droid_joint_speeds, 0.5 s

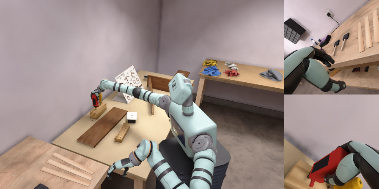R joints 51 76 -15 42 76 -69 39, 567 -723 900, 6 -2 -100, 71 -70 6, 36, tips 2 18 103, 18 65 106, 5 68 106. L joints 68 71 -31 128 83 -105 96, 542 218 1013, 26 0 -97, -97 0 -26, 48, tips 13 -9 104, 18 -69 105, 4 -70 105. Torso joints 168. Base. Camera 642 850 1787, -27 -84 -47, -96 29 4

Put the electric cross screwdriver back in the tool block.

[0.01, 0.00, 0.00, -0.01, 0.00, 0.00, -0.01, 0.43, -0.002, -0.037, 0.005, 0.000, 0.015, 0.000, 0.001, 0.026, 0.003, 0.00, 0.00, 0.00, 0.00, 0.00, 0.00, 0.00, 0.40, 0.000, 0.000, 0.000, 0.000, 0.000, 0.000, 0.000, 0.000, 0.000, 0.000, 0.000, 0.000, 0.000]
